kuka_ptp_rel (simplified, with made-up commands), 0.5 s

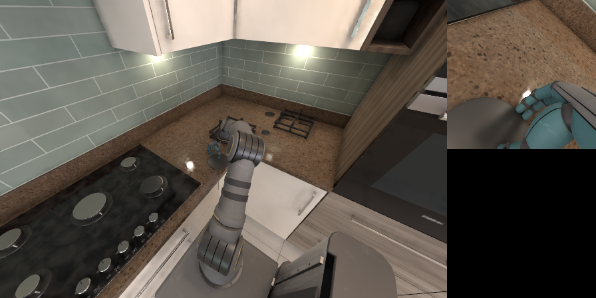R joints 80 40 30 84 6 50 -58, 365 -369 19, -21 12 -97, 98 -2 -21, 46, tips 13 10 105, 18 69 105, 4 68 106. Torso joints 552. Base. Head -55 43. Camera -13 90 620, 42 -60 -68, -82 -57 0

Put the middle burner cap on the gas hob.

PTP_REL {A1 4.89, A2 -3.98, A3 1.70, A4 4.19, A5 2.83, A6 -0.27, A7 -4.14}
GRIP(45.0)
